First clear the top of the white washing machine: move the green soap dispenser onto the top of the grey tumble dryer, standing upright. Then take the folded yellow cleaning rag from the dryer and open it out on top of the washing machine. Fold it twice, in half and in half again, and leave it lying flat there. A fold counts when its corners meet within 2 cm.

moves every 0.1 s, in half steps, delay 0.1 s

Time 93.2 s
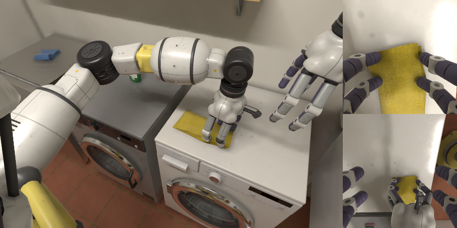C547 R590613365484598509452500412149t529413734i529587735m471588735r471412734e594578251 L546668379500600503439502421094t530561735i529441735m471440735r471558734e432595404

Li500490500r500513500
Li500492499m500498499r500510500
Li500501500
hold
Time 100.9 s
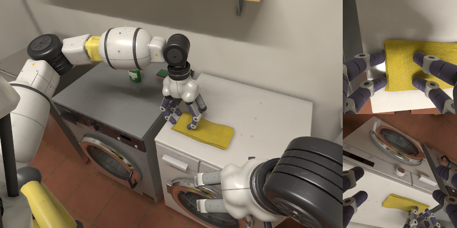C547 R538638304499594535400500498149t529413734i529587735m471588735r471412734e622580194 L508669401508600495586491451053t530537734i529459734m471460734r471540734e384593418

Lt500495500i500504500r500495500
L500508500t500495500m500504500
Lt500495500i500498501m500504501r500495500
Lt500495500r500495500
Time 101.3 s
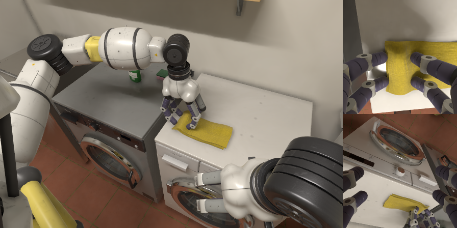C547 R538638304499594535400500498149t529413734i529587735m471588735r471412734e622580194 L508669401509600495586490451045t530532735i529462734m471464734r471537735e384593418

Lt500495500m500504501r500495500
Lt500495500m500505500r500495500
Lt500495500m500506500r500495500
Lt500494500m500506500r500494500
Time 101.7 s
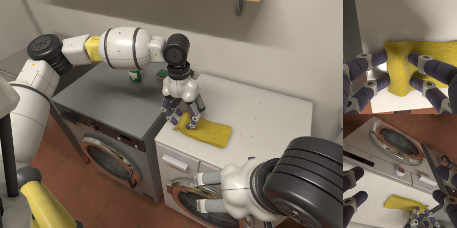C547 R538638304499594535400500498149t529413734i529587735m471588735r471412734e622580194 L508669401509599495586490450041t530527735i529461734m471468735r471534735e384593418

Lt500494500m500506500r500494500
Lt500494499m500506499
L498508501t500494499m500507499r500499499
Lt500494499m500507499
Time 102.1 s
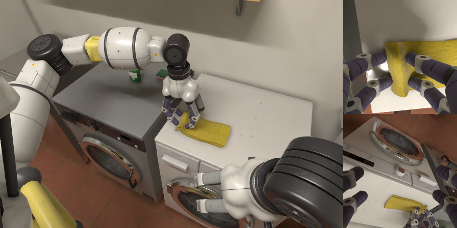C547 R538638304499594535400500498149t529413734i529587735m471588735r471412734e622580194 L508669401509599495586490450036t530522735i529460734m471473735r471530735e384593418

Lt500495500
Lt500495500m500506499r500501500
Lt500495500m500506500
Lt500500499
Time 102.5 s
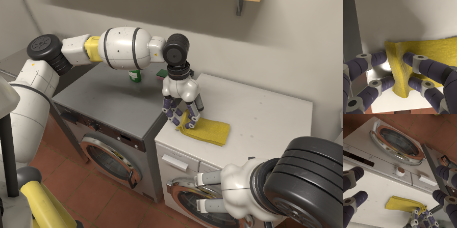C547 R538638304499594535400500498149t529413734i529587735m471588735r471412734e622580194 L508669401509599495586490450031t530517735i529460735m471478735r471531734e383593418

Lt500501500m500506500r500501501
Lm500507499
Lm500507499
Lm500507499
